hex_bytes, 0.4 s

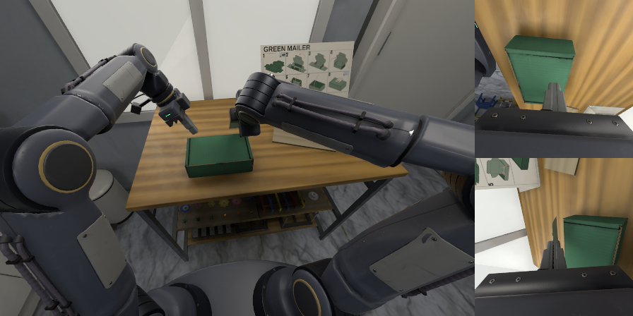R 16 319 443, -10 71 70, 10 71 -70, 0. L -143 358 448, 42 91 5, -13 0 99, 0. Base. Camera 486, 0 74 67, 100 0 0

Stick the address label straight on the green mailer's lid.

500897792800800800FF076D8208728007807F1FFD800800800
